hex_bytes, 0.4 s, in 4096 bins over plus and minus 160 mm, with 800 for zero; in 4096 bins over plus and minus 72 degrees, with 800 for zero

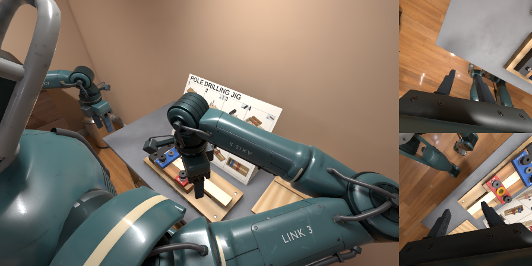R -22 410 284, 1 100 1, -29 0 96, 70. L -390 475 587, -1 100 0, 88 0 -47, 47. Base. Camera 618, -2 66 75, 100 2 0

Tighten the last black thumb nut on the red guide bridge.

done
